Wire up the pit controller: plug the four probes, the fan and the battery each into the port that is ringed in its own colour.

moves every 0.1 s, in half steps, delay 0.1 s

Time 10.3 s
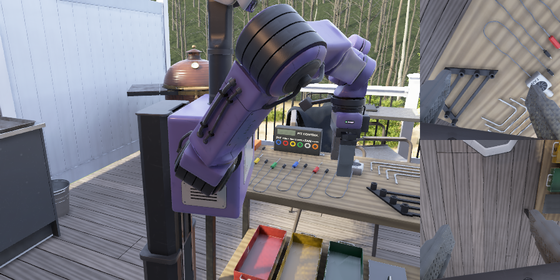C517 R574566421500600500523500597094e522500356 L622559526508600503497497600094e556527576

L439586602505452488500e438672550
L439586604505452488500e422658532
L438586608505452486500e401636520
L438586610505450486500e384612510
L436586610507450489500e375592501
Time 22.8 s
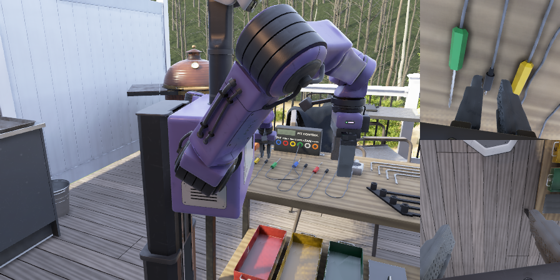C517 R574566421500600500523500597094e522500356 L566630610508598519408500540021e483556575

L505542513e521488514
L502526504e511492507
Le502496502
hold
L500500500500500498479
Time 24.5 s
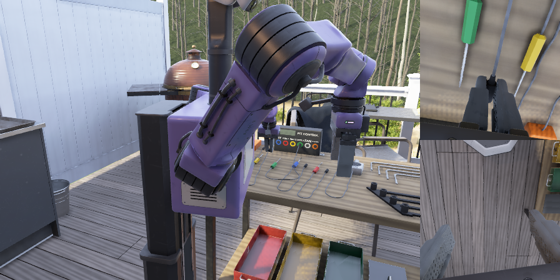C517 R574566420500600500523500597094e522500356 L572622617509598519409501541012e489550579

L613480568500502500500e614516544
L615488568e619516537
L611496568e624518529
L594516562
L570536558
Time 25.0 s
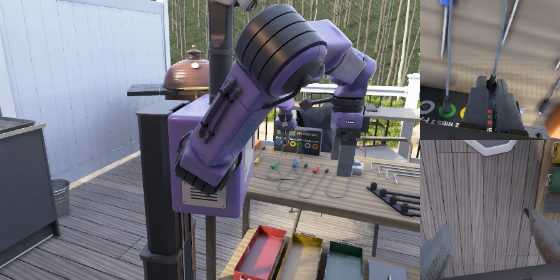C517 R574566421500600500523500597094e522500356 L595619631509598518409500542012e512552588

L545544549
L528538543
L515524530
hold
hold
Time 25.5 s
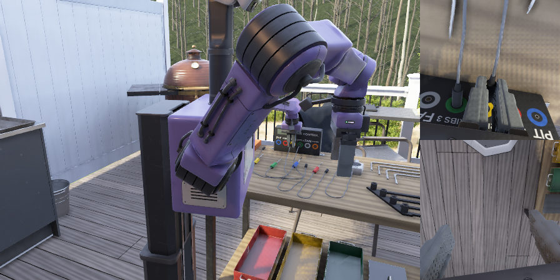C517 R574566421500600500523500597094e522500356 L604626640509598518409501542012e527555589

hold
hold
L500500502
L502500504
L505500507502502502500
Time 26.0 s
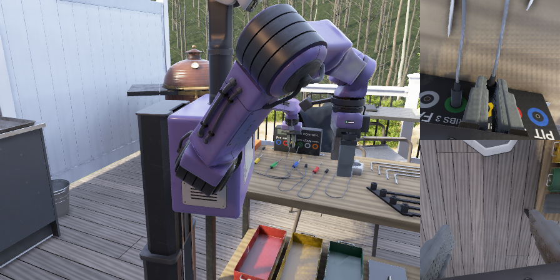C517 R574566421500600500523500597094e522500356 L604626640509598519409500542012e527555589

L507498509
L507498511
L507498513500500500500
L506500515
L506500515
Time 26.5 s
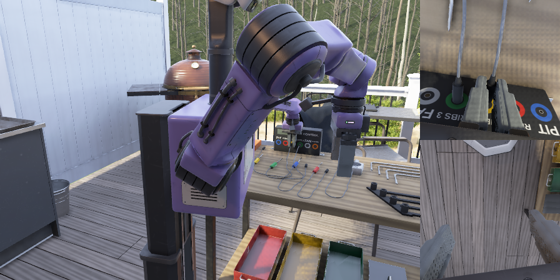C517 R574566421500600500523500597094e522500356 L605626642508598519409499542012e530555589

L506500515502500498500
L506500517
L508500519
L508500519
L506500515
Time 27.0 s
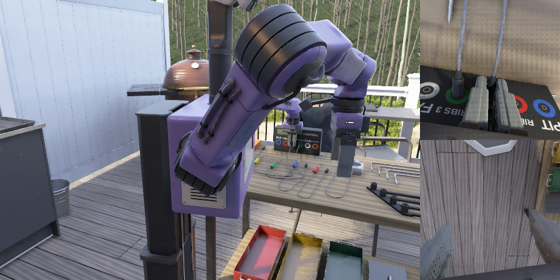C517 R574566420500600500523500597094e522500356 L606626644508598518409500542012e533556589

hold
hold
L503500506
L498500498
hold
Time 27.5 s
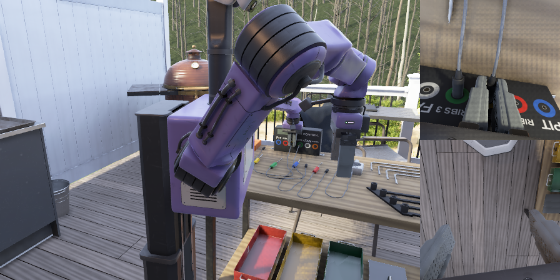C517 R574566420500600500523500597094e522500356 L606626644508598518409500542012e534556588

hold
L496498498
hold
hold
hold
L498498498500500502515
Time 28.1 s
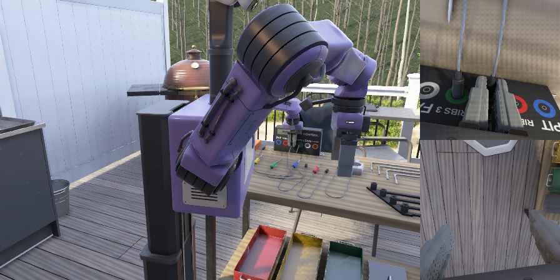C517 R574567421500600500523500597094e522500356 L606626644509598520409500542012e531555589

hold
hold
hold
L499490494
L498470484
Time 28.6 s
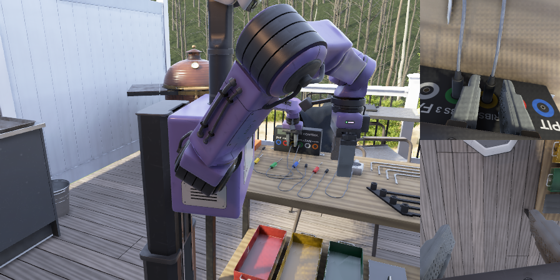C517 R574566421500600500523500597094e522500356 L605626644508598520409499542027e532555589

L498456458
L502454422500502500500
L504468390500506500500
L506486368500510500500
L505502360498512500500
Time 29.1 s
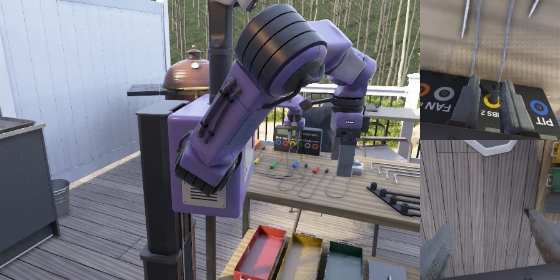C517 R574566421500600500523500597094e522500356 L606619634509598520410499543027e525554589

L505510358498512500500
L503518360498510500500
L503526362498508502500
L501530375498506502500
L503530400
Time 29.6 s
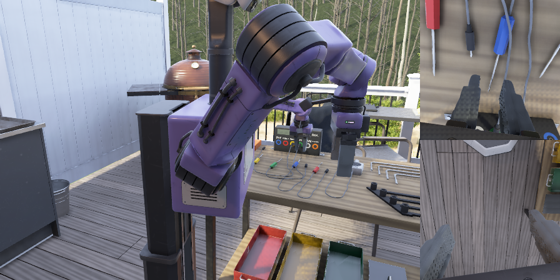C517 R574566421500600500523500597094e522500356 L607621606511598519413500550027e518552589

L501524434
L502514466
L499506486
hold
hold
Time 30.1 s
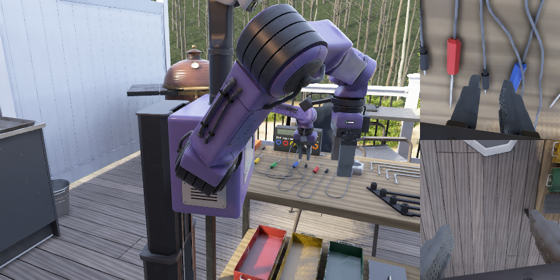C517 R574566421500600500523500597094e522500356 L607625592510598518414499551027e520552589

hold
L504504502500494500500
L507508507500486500500
L515514512500476498500
L518522516500468498494
L520540520500472498500
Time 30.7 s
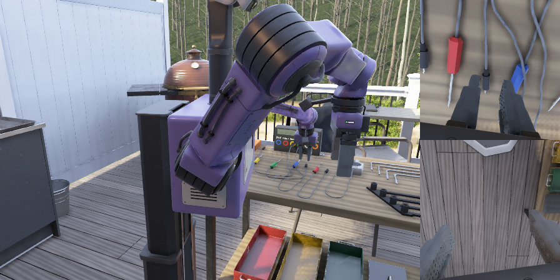C517 R574566421500600500523500597094e522500356 L608626593509598519411500546027e522552589

L518554524500480500500
L514556522
L506546515
L503528506
hold
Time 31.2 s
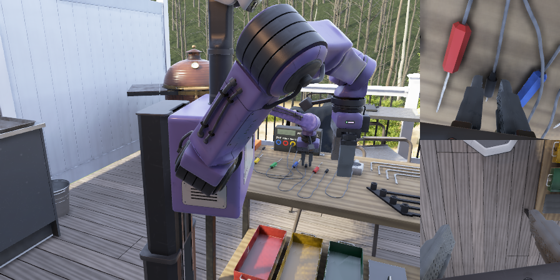C517 R574566421500600500523500597094e522500356 L611635597507598520406500533021e529553589

hold
L498500500500500500479
hold
hold
L500500500
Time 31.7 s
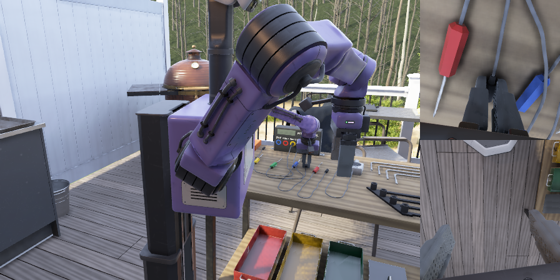C517 R574566421500600500523500597094e522500356 L611637597507598520406500533011e529554589

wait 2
L500478500
L500454502
L492422519
L480408540
L461416568500502500500
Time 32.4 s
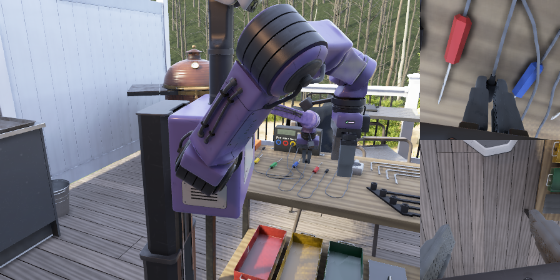C517 R574567421500600500523500597094e522500356 L611629599507598520406500533011e527553589

L446438591500504500500
L437464606500506500500
L432482613500506500500
L428490615500508500500
L428494615500508500500
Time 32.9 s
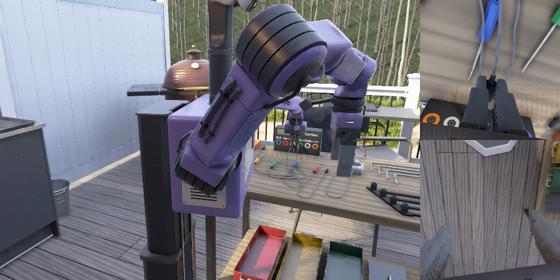C517 R574566421500600500523500597094e522500356 L600619618508598519407500537011e515552588

L426494615502508500500
L430498611502508500500
L449516601502506500500
L471538585
L495546564
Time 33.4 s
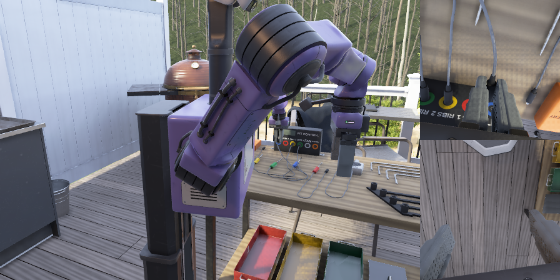C517 R574566421500600500523500597094e522500356 L586619640509598519409500542011e509554587

L509540547502502500500
L511524527
hold
hold
hold
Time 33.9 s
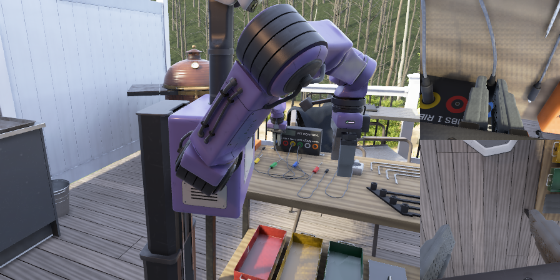C517 R574566421500600500523500597094e522500356 L587626648509598519409500543011e515556588

hold
hold
L502500502
L502498504498498500500
L503498506
L505498511
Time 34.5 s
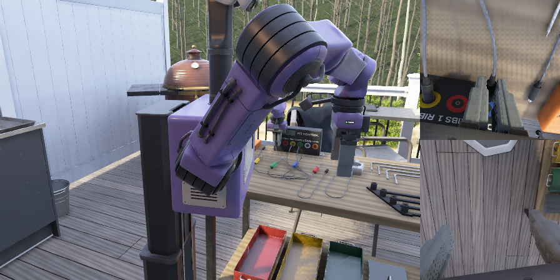C517 R574566421500600500523500597094e522500356 L587626648509598519409500542011e516556588

L507500513
L507500513
L507500513502500500500
L508500515
L510500519
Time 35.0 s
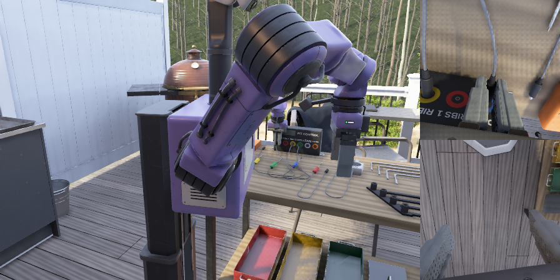C517 R574566420500600500523500597094e522500356 L588626650508598518409500542011e519556589

L510500517
L510500521
L512502523504500496500
hold
hold
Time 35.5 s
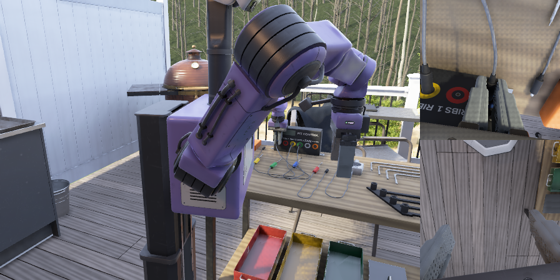C517 R573566420500600500523500597094e522500356 L588625652508598518409500542012e522557589

hold
L507502511
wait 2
L505502507
L502500500502500498500
L500500498
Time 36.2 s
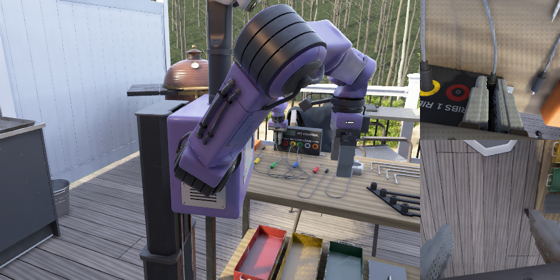C517 R574566420500600500523500597094e522500356 L589625653508598518409500542011e522557589

hold
L500500498500500500500
hold
hold
hold
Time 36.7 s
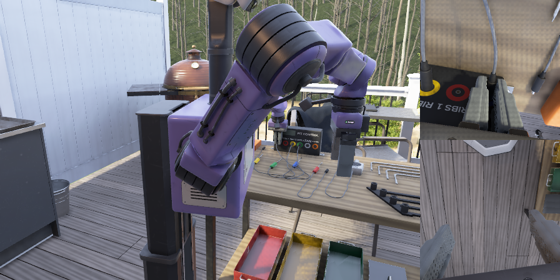C517 R574566421500600500523500597094e522500356 L589625653509598519409500542011e521557589

L500498498500500500516
hold
hold
hold
L498494498
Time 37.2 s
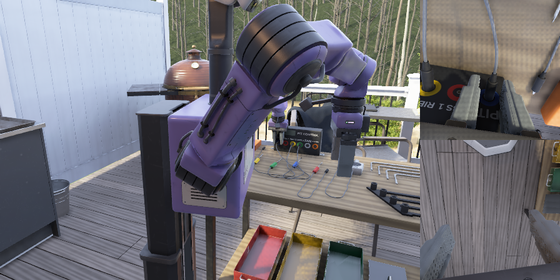C517 R574567421500600500523500597094e522500356 L589625652509598519409500542027e521556589

L501478490e488504499
L509462473
L528456443500502500500
L545464412500504500500
L558480389500506500500
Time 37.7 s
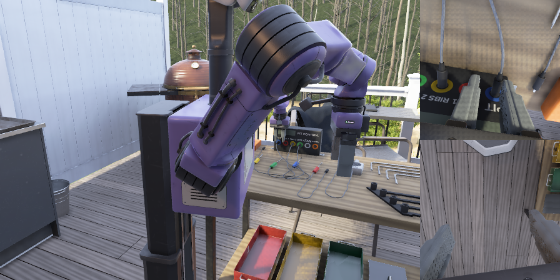C517 R574566421500600500523500597094e522500356 L591620647509598519409500542027e518556589

L563494380498508500500
L563500376498508500500
L563504376498508500500
L564504374500508500500
L564504374500508500500
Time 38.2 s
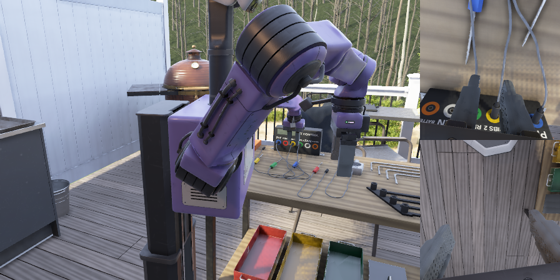C517 R574566421500600500523500597094e522500356 L604618623510598519411500547027e518554589

L562504374500508500500
L562504374498510500500
L561506376498510500500
L561510378
L561518380500506500500
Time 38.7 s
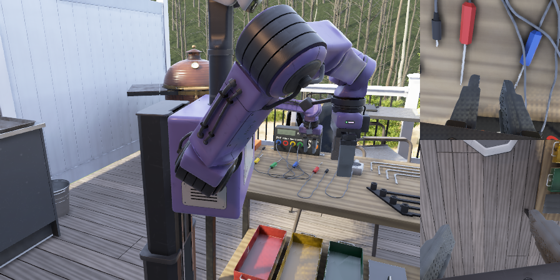C517 R574566421500600500523500597094e522500356 L617619597511598518415500552027e526554589

L556524387500504500500
L546528408
L531524435
L516516463
hold
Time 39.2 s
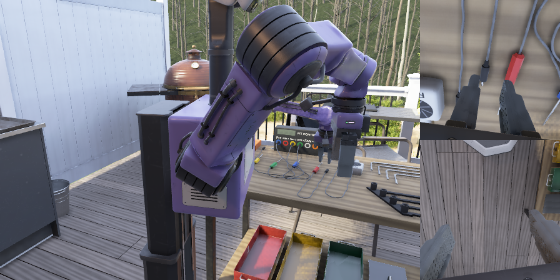C517 R574567421500600500523500597094e522500356 L627624578511598518416500554027e539555588

hold
hold
hold
L505514507
L511530513500500500494
L516550520
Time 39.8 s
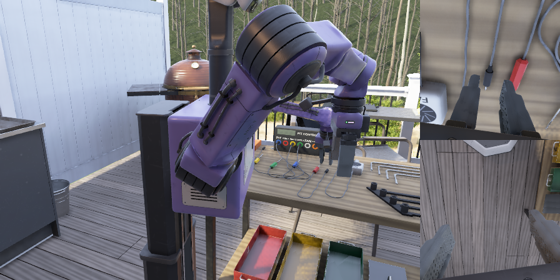C517 R574566421500600500523500597094e522500356 L627625577511598518416500554027e541555587

L516560522500502500500
L512556517
L507544511
L502526504
hold
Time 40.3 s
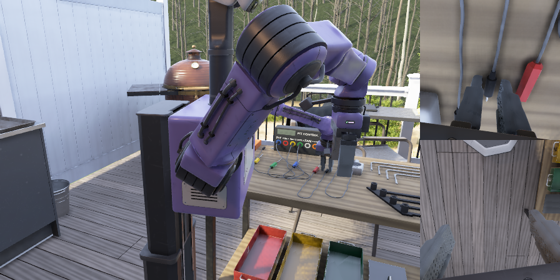C517 R574566421500600500523500597094e522500356 L630636581511598517416500555021e545556586

hold
L500500500498500500479
hold
hold
hold
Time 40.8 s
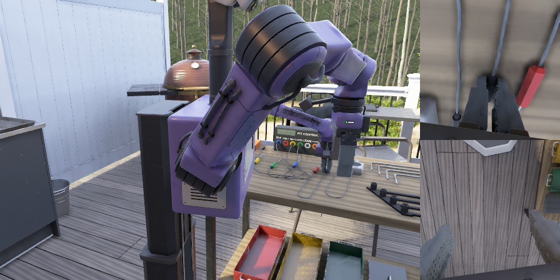C517 R574566421500600500523500597094e522500356 L630637581511598517416500555012e545557586

hold
hold
L500476500
L498450504
L490418521
L476406542500498500500
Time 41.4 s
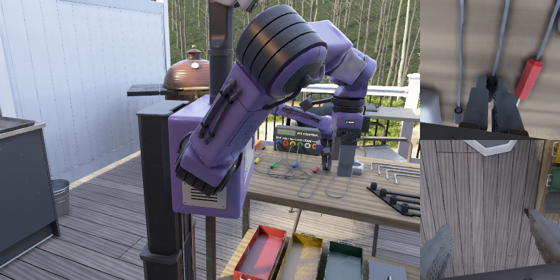C517 R574567421500600500523500597094e522500356 L630633581511598517416500555012e544556586

L456418574500496500500
L440442596500494500500
L428470613502492502500
L425484619502492502500
L423492619502490502500
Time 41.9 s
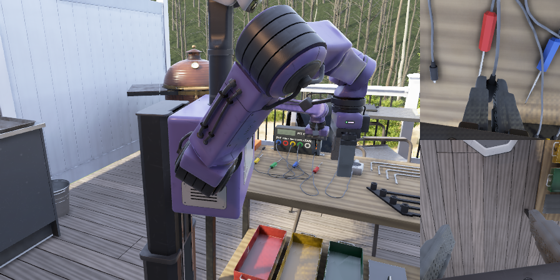C517 R574566421500600500523500597094e522500356 L620619598511598517415500552012e532555589

L421496618500490500500
L421496618500490500500
L421496620500490500500
L421494620500492500500
L425498617500492500500
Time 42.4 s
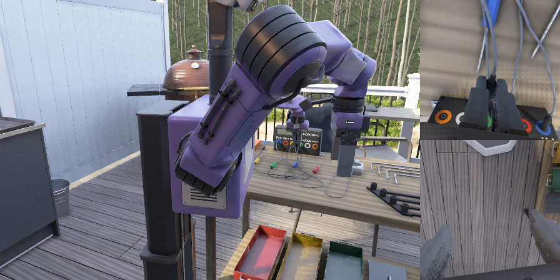C517 R574566421500600500523500597094e522500356 L604618622509598518411500546012e519555589

L441518604502492500500
L463538589
L489546569
L506540553
L513524532
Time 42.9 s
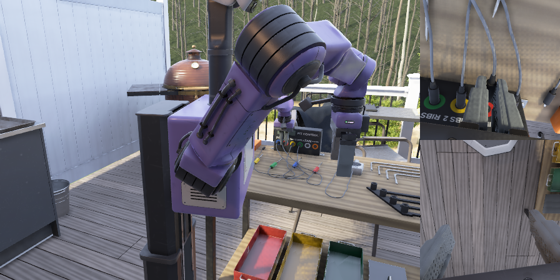C517 R574566421500600500523500597094e522500356 L594624641508598518409500543012e518556589

hold
hold
hold
hold
hold
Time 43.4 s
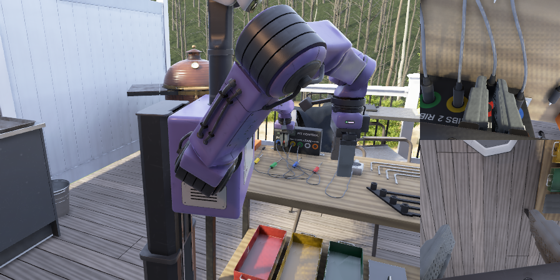C517 R574566421500600500523500597094e522500356 L595626644509598519410500543012e522557589

hold
L502500502500498500500
L501500506
L503500510
L505500513
L507500513
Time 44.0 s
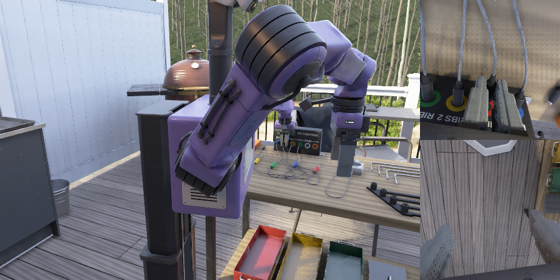C517 R574566421500600500523500597094e522500356 L596626645508598519409500542012e522557589

L507500513500500498500
L508500515
L508500517
L508500517
L510500519
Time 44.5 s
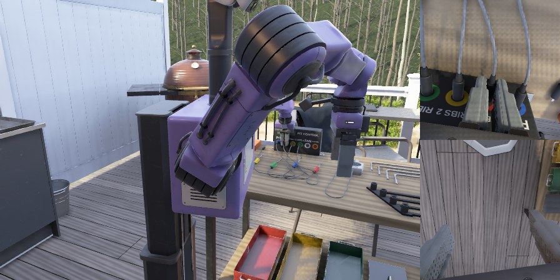C517 R574566420500600500523500597094e522500356 L597626647509598518409500542012e525557589

L510500521504500498500
L510502519
hold
hold
hold
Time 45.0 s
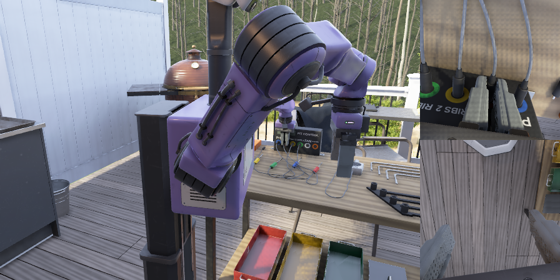C517 R573566420500600500523500597094e522500356 L597626648508598518409500542012e528557589

L503500506
L500500498502500498500
L498500496
hold
hold
